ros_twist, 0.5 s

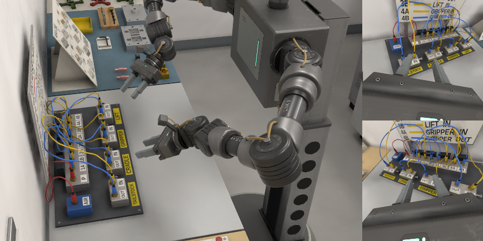R 525 -114 193, 73 44 -52, 52 -86 0, 50. L 527 211 193, 72 -45 -52, -53 -85 0, 50. Base. Camera 686 1341 1135, -19 -78 -59, -97 23 1

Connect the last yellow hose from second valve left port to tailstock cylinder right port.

finished: true
